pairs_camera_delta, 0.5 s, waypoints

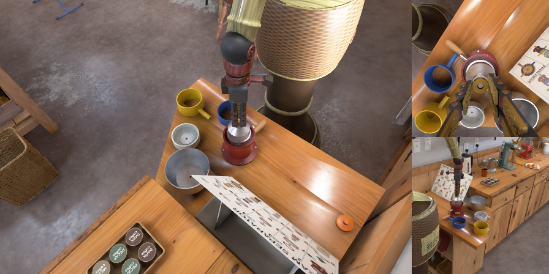R 108 -66 879, 12 54 83, -6 84 -54, 30. Base. Camera 921, -11 -54 -83

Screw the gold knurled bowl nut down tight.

position x=+0 y=+0 z=-1 rotation rx=+2.6 ry=+12.2 rz=+18.9 grip=-30 | base forward=+0 left=+0 turn_left=+0.0
